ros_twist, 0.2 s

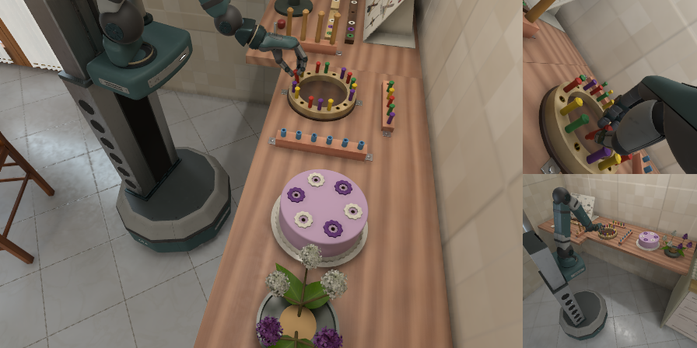R 523 166 953, 44 1 -90, 80 45 40, 5, tips 15 37 124, 22 55 125, 4 59 125. Base. Camera 804 -607 1537, -27 53 -80, 89 45 0

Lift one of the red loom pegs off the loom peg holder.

twist: {linear: {x: 0.003, y: 0.004, z: -0.003}, angular: {x: -0.10, y: 0.20, z: 0.02}}
gripper: {position: 0.000}
thumb: {thumb_x: 0.000, thumb_y: 0.000, thumb_z: 0.000}
index: {index_x: 0.000, index_y: 0.000, index_z: 0.000}
middle: {middle_x: 0.000, middle_y: 0.000, middle_z: 0.000}
cmd_vel: {linear: {x: 0.000, y: 0.000}, angular: {z: 0.00}}
